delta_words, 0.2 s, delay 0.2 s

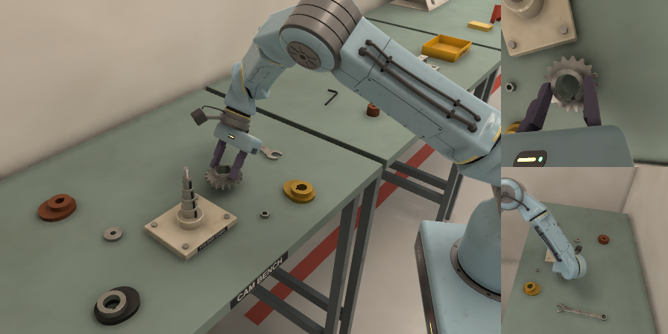R -73 587 843, -38 82 -42, -74 0 68, 45. Camera 639, 0 58 82, 100 0 0

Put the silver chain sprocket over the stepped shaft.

R right 3 up 85 near 18 cw 39 close 10
